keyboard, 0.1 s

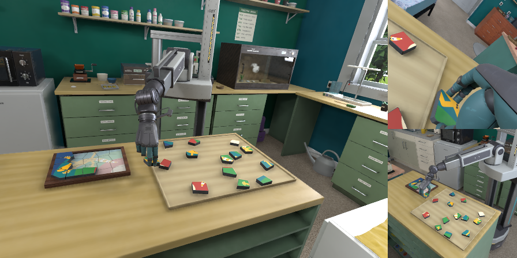R -116 416 682, 0 100 1, 21 1 -98, 41, tips 15 16 122, 24 73 123, 6 71 122, -8 29 64, -17 31 56. Base. Camera 490, 4 38 92, 100 -9 0

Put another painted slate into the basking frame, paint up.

> a13 w1 e4 x15
